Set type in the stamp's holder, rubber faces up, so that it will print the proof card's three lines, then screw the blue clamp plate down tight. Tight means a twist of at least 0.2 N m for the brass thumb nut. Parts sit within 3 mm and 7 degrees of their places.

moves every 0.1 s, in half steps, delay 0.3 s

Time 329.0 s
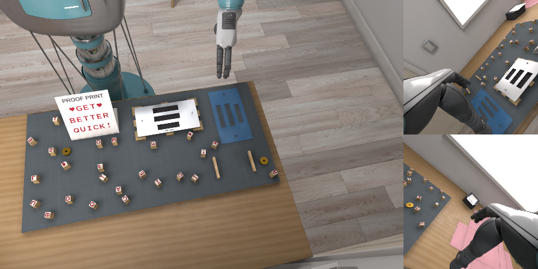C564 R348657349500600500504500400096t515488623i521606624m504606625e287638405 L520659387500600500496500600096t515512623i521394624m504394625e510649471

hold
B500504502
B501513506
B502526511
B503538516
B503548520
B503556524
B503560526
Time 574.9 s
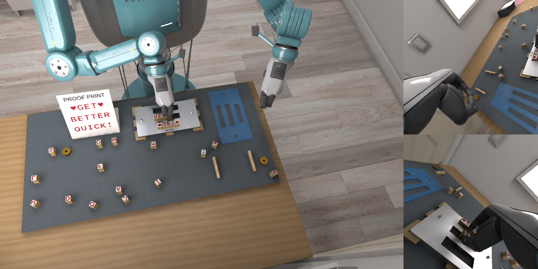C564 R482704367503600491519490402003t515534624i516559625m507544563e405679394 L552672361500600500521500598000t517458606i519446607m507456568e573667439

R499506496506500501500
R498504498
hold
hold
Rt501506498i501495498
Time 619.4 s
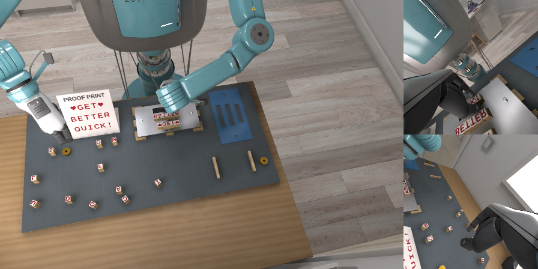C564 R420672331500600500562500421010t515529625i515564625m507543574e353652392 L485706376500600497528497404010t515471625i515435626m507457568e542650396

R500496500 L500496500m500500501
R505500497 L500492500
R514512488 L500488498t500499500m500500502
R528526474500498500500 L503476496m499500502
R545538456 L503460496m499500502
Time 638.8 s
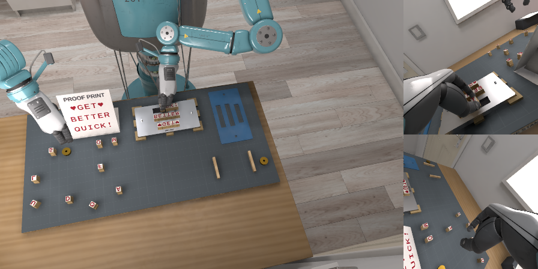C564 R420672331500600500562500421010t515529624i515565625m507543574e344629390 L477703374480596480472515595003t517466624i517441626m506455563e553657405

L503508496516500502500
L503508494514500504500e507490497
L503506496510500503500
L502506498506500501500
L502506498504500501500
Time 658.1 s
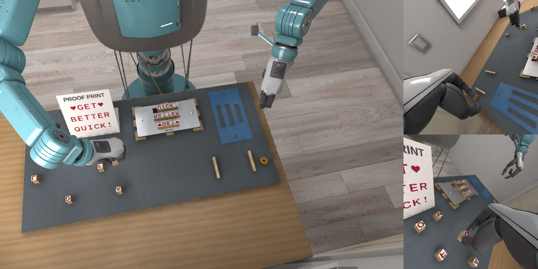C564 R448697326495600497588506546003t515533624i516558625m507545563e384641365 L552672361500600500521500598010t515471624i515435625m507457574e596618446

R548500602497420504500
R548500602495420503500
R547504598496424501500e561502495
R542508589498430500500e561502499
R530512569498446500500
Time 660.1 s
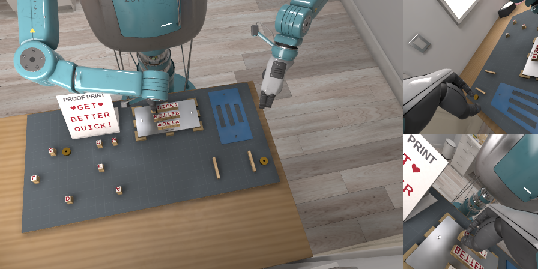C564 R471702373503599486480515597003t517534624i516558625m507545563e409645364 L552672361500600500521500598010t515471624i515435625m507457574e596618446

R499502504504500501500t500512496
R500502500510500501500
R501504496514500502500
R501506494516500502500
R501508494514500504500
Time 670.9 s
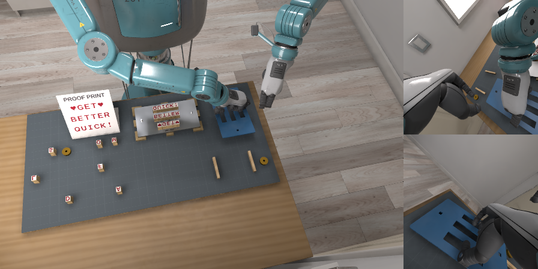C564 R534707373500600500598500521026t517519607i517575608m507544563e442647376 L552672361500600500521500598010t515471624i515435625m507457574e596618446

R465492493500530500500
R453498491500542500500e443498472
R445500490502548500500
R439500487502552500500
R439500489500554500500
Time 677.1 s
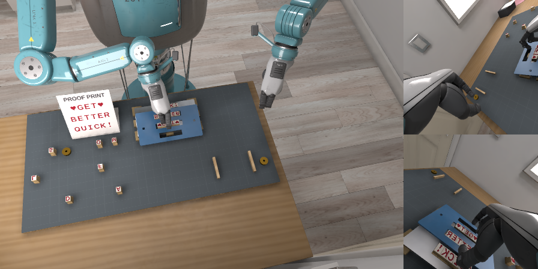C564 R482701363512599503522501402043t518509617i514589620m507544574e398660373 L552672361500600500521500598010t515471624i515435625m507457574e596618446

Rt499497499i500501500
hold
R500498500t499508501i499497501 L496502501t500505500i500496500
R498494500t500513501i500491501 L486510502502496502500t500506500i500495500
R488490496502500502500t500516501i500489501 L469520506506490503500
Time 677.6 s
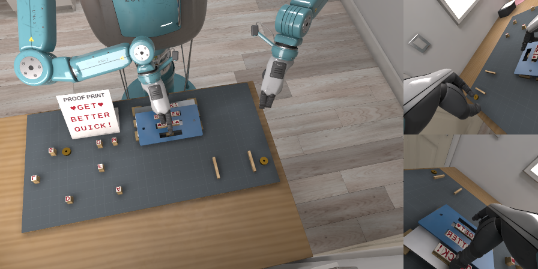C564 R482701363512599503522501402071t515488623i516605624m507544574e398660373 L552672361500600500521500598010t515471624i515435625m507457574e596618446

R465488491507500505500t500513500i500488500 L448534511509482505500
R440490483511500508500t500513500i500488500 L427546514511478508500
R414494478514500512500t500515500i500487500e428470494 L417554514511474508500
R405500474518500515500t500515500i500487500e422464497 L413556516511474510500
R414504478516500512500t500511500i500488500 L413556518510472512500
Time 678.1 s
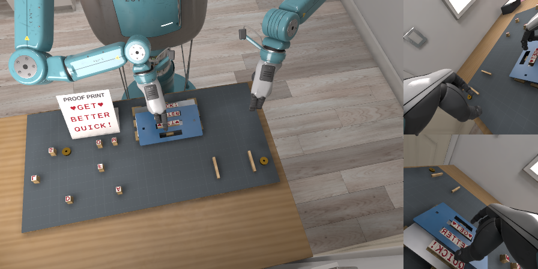C564 R477699362510599507522504403047t515506624i515591625m507544574e396659373 L543677363497600505511496599018t515477624i515430625m507457574e595620442

R436504483513500510500t500498500i500499500 L415556518510472512500
R463506491t500503499i500495499m500500499 L419558517510474512500
R484508496504500503500t499500500i500497500m500500501 L427558514509478509500e459544450
R492514501t500503500 L446554512507482507500
R490518501t500502501i500497501m500500501 L467546507503488505500
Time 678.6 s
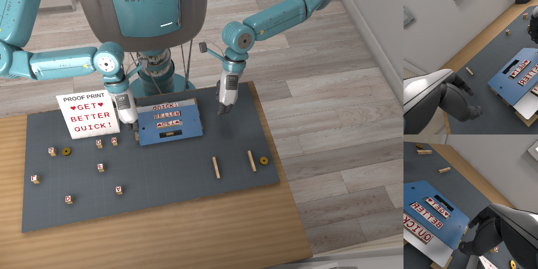C564 R457699357500598519521518404026t515520624i515577625m507544574e378652373 L520692368486598512488486598018t515477624i515430625m507457574e588630426

R490520503t501504499i501496499m500500499 L485542504
R492520503t501500500i500499500m499500500 L496534501500500502500
R495520503t500503499i500496499 L500524500
R497518504t500508499i500492499m500500498 L500514500
R499512504t500499500i500501500m500500499 L500506500500500500500
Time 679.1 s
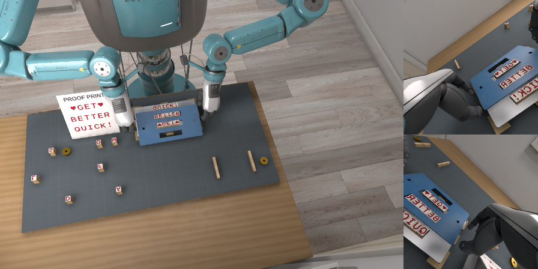C564 R454703357499598520521520404018t515524624i516570625m507544574e375653375 L510705370480597515478481596018t515477624i515430625m507457574e580640418

R500508502t500497501i500503501m500500501
L500500500
R500504500m500500501
Ri499500500 Li500499500
hold
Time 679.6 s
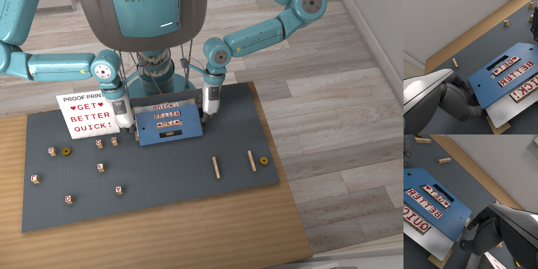C564 R453707358500598520521520404017t515524624i516570625m506543574e375654376 L510707370479597515478481596018t515477624i515430625m507457574e579642419

hold
R500500500
Li499499500m499503499
Lm499501496
hold
Lm499500496
Lm500500496
hold
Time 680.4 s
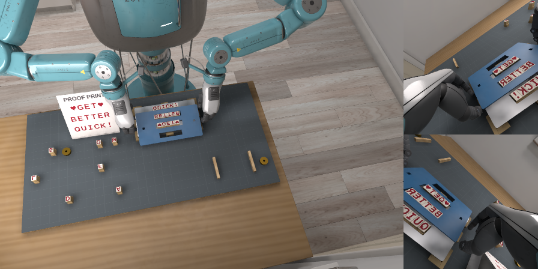C564 R453707358500598520521520404019t515523625i515571625m506543574e375655376 L510707370479597515478481596018t515477624i515430625m506458572e579642419

Lm500501497
Lm500501498
Lm500501498
Lm500501498
hold
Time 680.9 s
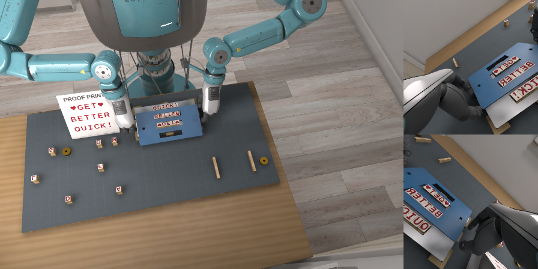C564 R453707358500598520521520404019t515523625i515571625m506543574e375655376 L510707370479597515478481596018t515477624i515430625m506458566e579642419

hold
Rm499499495
hold
Rm499499495
Rm500499496
Rm500499496
Rm500499496
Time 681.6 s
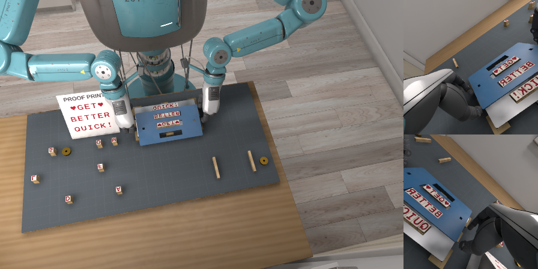C564 R453707358500598520521520404019t515523625i515571625m505543571e375655376 L510707370479597515478481596017t515477624i515430625m506460564e579642419

Rm500499497
Rm500499498
hold
hold
R502500500498500500500 L498498498502502500500
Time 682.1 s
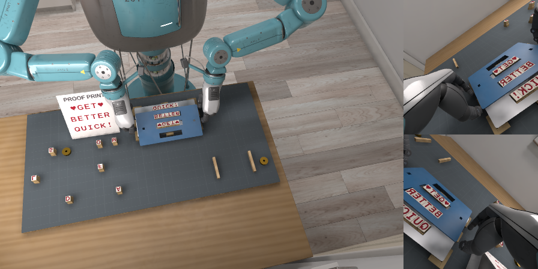C564 R453707358500598520521520404018t515523625i515570625m505541565e375655376 L510707370479597515478481596017t515477624i515430625m506460564e579642419

R506498499 L495496495
R508500499498500500500 L493496495
R508500499 L492498497
R506500503 L492500499
R506500503 L494500499
R506500501 L494500499
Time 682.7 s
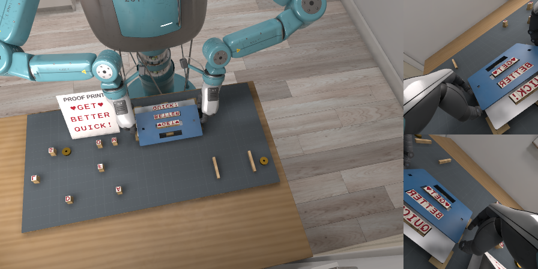C564 R454707357500598519521518404018t515523625i515570625m505541564e375655376 L509707369479597516479480596017t515477624i514429625m506460564e579642418

R506500501
hold
L496500499
hold
hold
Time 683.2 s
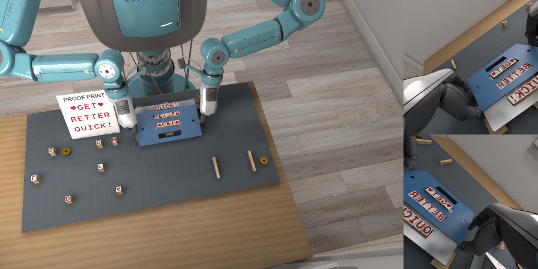C564 R455707358499598519521518404018t513523625i515570625m505541564e377656376 L508707369479597516479480596017t514477624i514429625m506460564e578642417

R504498503498500500500
L496500499498502502500
R505498505494500497500 L496498501494502501500
R505496505490502497500 L495498503490502499500
R503496505486502496500 L495498503486502496500
R503496505484500496500 L495496503484502498500
R503498507482498495500e495502503 L493496503482500497500
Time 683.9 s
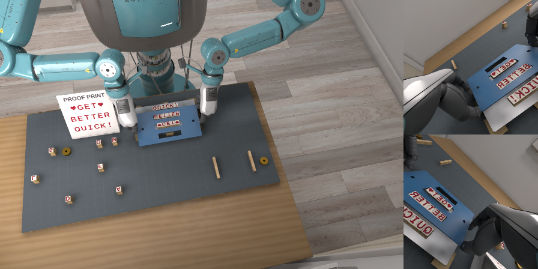C564 R456707358500599517521516403018t513523624i514571625m505541564e377656376 L508707369479597514479482596018t513477624i514429625m506460564e578642418

R503496507482500495500 L493496503482500497500
R503496505486500496500 L493496503486502498500
R504494503488500496500 L495494503488502498500e500500502
R504494503 L496494501
R504492503 L496492499
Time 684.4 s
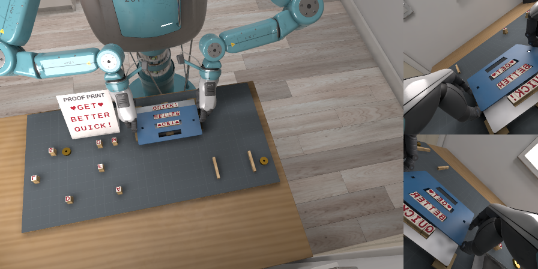C564 R456706358503600503520502402018t513523624i514571625m505541564e376657377 L508706369483599501479496598018t513477624i514429625m506460564e578645420

R504492501 L496492501
R504490501 L496492501
R504492501
L496496499
hold
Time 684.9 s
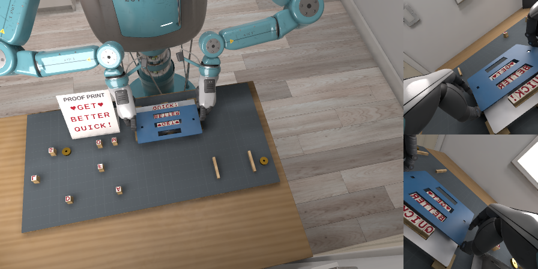C564 R456705359504600498520497402018t513523624i514571625m505541564e375657378 L508704369484599496479501598018t513477624i514429625m506460564e579644420

hold
hold
R504498501498498500500 L494500501498500502500
R503500505496498499500 L493502505496500501500
R501498518 L491500519
R498498530 L489498531
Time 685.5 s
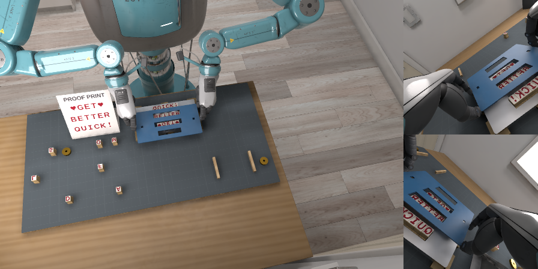C564 R456704358504600498520497402018t513523624i514571625m505541564e375657378 L508704369484599496479501598018t513477624i514429625m506460564e579644420

R497498536 L489498535500500500500
R497500534 L489500533
R499502524 L491502523
R502502512 L492504513
R503502507
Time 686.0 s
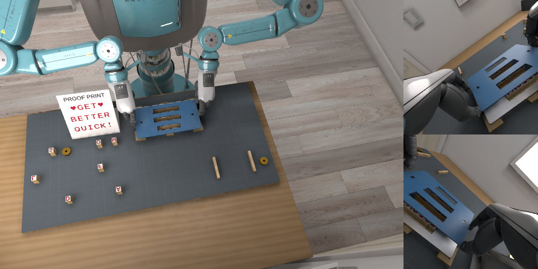C564 R455704363504600496520495402018t513523624i514571625m505541564e375659379 L507704374484599494479503598018t513477624i514429625m506460564e579646422

R504502503 L496502501
R504502503 L496502499
L496502501
R504500503 L496502501
R504500503
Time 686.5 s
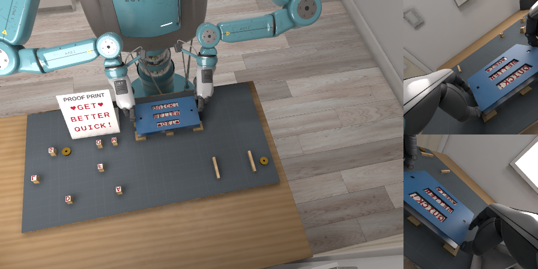C564 R454705366504600496520495402018t513523624i514571625m505541564e374660381 L506705377484599494479502598018t513477624i514429625m506460564e579647423

R504502503 L496502501
R506502501
L496502499
R504500501
hold
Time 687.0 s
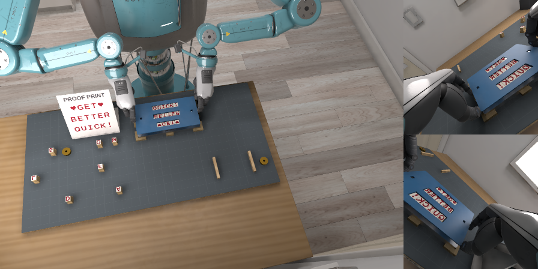C564 R454705366504600496520495402018t513523624i514571625m505541564e374660381 L506705377484599494479502598018t513477624i514429625m506460564e579648423

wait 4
R504500501 L496500501
L496502501
R504502501
L496502499
hold
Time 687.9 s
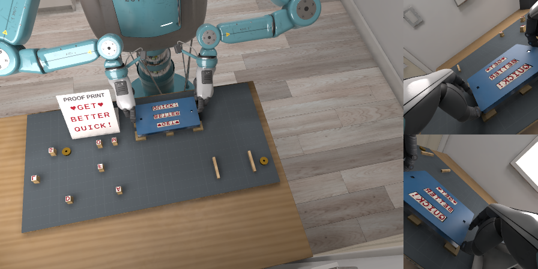C564 R454706366504600496520495402018t513523624i514571625m505541564e374660381 L506706377484599494479502598018t513477624i514429625m506460564e579648423

hold
hold
R504500501
hold
L496500501
hold
R504498503
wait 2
R504500501 L496500499
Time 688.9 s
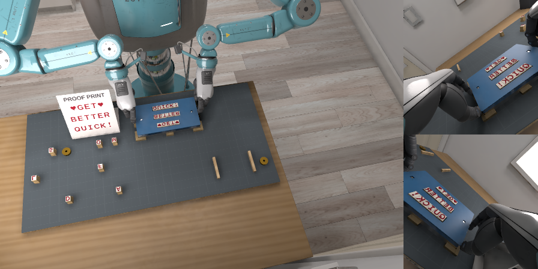C564 R454706366504600496520495402018t513523624i514571625m505541564e374660381 L506706377484599494479502598018t513477624i514429625m506460564e579648423

hold
R504500501
R504500501 L496502501
R504502501
R504502501 L496504501
R504502503
R504502503 L496502499
L496502499e499496494
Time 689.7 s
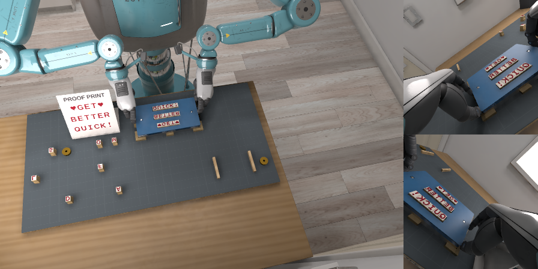C564 R454707366504600496520495402018t513523624i514571625m505541564e374661381 L506707377484599494479502598018t513477624i514429625m506460564e579648424

hold
hold
hold
Rt502500500
R502500500t501500500 L498498500t501500500
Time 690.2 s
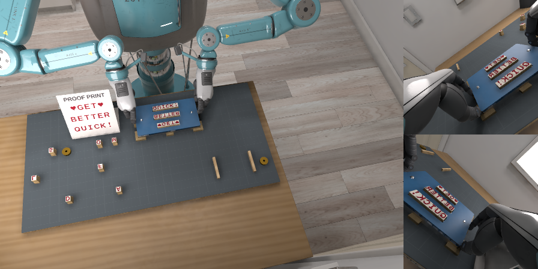C564 R454707366504600496520495402018t513523624i514571625m505541564e374661382 L506708377484599494479502598018t513477624i514429625m506460564e579648423

R500500500t500499500i500501500 L500498500t500501500i500499500
Rt500498500i500502500
R498498500t500497500i500503500 L502500500
R496500499 L504500501t500501500i500499500
R494498499 L506498503
R494496499t501500500m500501504 L506496503t501501500m500499504
R496488499t502500500i501499500m501501506 L508486501i501500500m501499505
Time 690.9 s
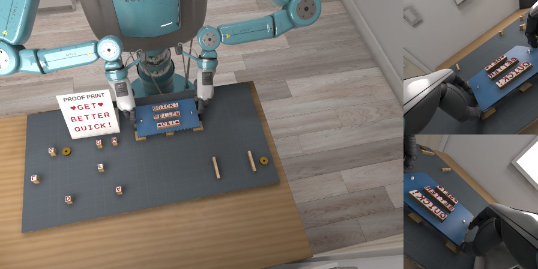C564 R454707366504600496521495402021t512521624i514573625m505541564e374661382 L506708377484598494479502598019t513477624i514428625m506460564e579648423

R500478500e501488490 L510476501t502501500m501499506
R504468501t502500500m501501505e506486485 L512468504m500499505
R508464501m500502505 L512466504m500498505
R508468501 L508470501m500498504
R508476501 L506478501m500499502
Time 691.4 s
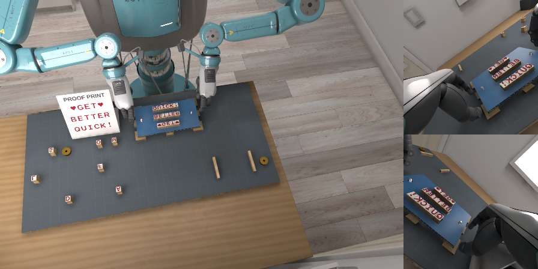C564 R453704366504600496521495402022t514520624i515573625m506541569e373659381 L508704378484598494479502598021t514479624i515427625m506459569e581646425

R504486501 L502486500m500499501
R502494500
L500498500
hold
hold
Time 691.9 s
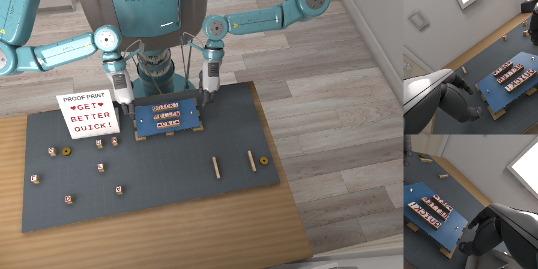C564 R454698366504600496520495402023t515520624i515573626m506543574e375658378 L510698378484598494479502598022t515479624i515427625m506457574e583642426

hold
Rt500499500i500502500
Rt500493501i499510501
Rt500481501i499520501
Rt501475500i500527498
Rt500475498i501521498
Rt500484497i501513497
Rt500492498
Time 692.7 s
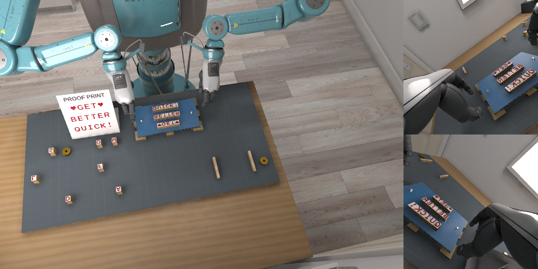C564 R455698366504600496521495402042t515509626i514588627m506543574e376658378 L510698378484599494479502598022t515479624i515427625m506457574e583642426

hold
Ri500501500
hold
R499500494500498500500t500508501i500489502
R500500472500492500500t500514501i500488502 L500496500
R499502439500486500500t500515500i500489501 L500492500
